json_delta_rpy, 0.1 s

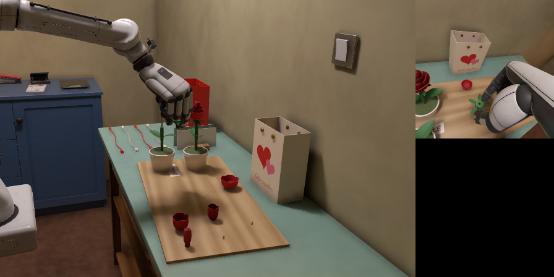R 616 -30 238, 15 18 -97, 66 -75 -4, 11, tips 23 42 177, 23 85 178, 9 63 94, -14 59 84, -31 58 76. Camera 193 -1156 611, 40 85 -33, 91 -42 4

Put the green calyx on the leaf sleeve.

{"arm": {"position": {"x": -0.2, "y": 18.4, "z": 5.3}, "rotation": {"roll": -0.2, "pitch": -0.2, "yaw": 3.9}, "grip": 0.00}}
